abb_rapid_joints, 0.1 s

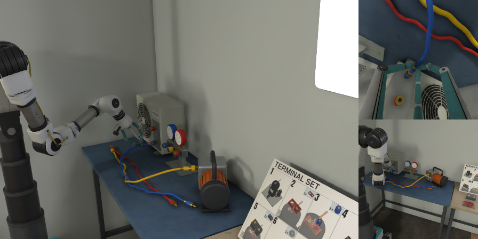R joints 12 -10 -28 91 -16 -78 -59, 611 5 75, 52 4 -86, 3 100 7, 4, tips 0 -18 198, 3 1 199, -3 1 199. Torso joints 472. Base. Camera -146 -1714 815, 47 82 -31, 86 -51 -4
MoveAbsJ [12.1,-10.1,-28.4,91.4,-15.8,-77.9,-59.0], vmax, fine, tool0;
g_MoveTo 4.1;
Set_thumb [0.0,-18.1,197.9];
Set_index [3.5,1.3,199.1];
Set_middle [-3.4,1.3,199.2];
Set_torso [472.4];
Set_base [0.0,0.0,0.0];

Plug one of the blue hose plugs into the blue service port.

MoveAbsJ [12.3,-9.5,-28.5,91.0,-15.3,-76.1,-59.4], vmax, fine, tool0;
g_MoveTo 31.0;
Set_thumb [0.0,3.3,190.6];
Set_index [-26.8,-15.8,181.9];
Set_middle [27.7,-16.3,181.6];
